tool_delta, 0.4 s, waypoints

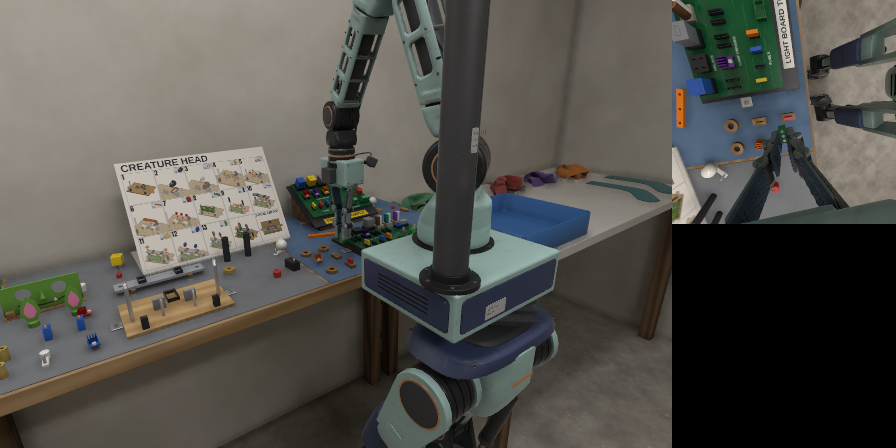R 7 352 962, -1 100 -1, 64 -1 -77, 10. Base. Camera 448, -1 33 94, 100 3 0

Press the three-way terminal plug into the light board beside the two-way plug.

R658506498501502509490 B500500500
